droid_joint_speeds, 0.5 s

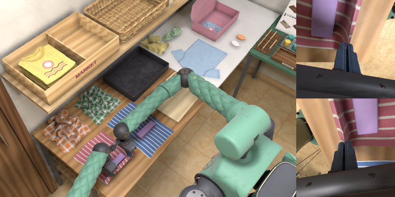R joints 76 17 -93 107 88 -87 -3, 567 136 871, -24 -1 -97, 97 5 -24, 2. L joints 82 62 -102 124 89 -83 -25, 557 289 870, -24 -1 -97, -97 -6 24, 2. Torso joints 697. Base. Camera -25 700 2474, 39 -46 -80, -73 -68 4

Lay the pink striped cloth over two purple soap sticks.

[-0.06, -0.06, 0.09, -0.38, 0.43, -0.19, -0.30, 0.99, 0.02, -0.17, -0.01, -0.37, 0.45, -0.24, -0.23, 0.99, 0.000, 0.000, 0.000, 0.000]
